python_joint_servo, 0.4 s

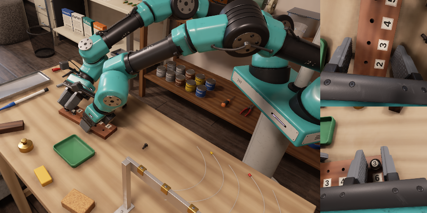R joints -4 71 48 51 23 95, 920 -70 44, 67 55 -50, 64 -77 0, 27. L joints -13 68 62 -1 31 140, 837 15 24, 32 -39 -86, -77 -64 0, 70. Camera 856 698 599, -27 -75 -61, -95 30 6
right.servo_j([-0.069, 1.241, 0.835, 0.892, 0.394, 1.652])
right.gripper.move(0.027)
left.servo_j([-0.232, 1.180, 1.079, -0.016, 0.547, 2.444])
left.gripper.move(0.070)

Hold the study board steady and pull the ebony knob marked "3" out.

right.servo_j([-0.068, 1.244, 0.833, 0.895, 0.393, 1.648])
left.servo_j([-0.231, 1.183, 1.079, -0.015, 0.545, 2.443])
